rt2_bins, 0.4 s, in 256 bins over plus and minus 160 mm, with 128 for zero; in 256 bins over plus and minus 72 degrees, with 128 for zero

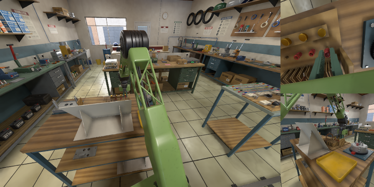R 874 -5 39, 0 0 -100, -21 -98 0, 17. Base. Head -22 32. Camera 23 161 623, 78 -31 -54, -37 -93 0

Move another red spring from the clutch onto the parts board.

0 127 128 117 128 128 128 228 128 128 128 128 128
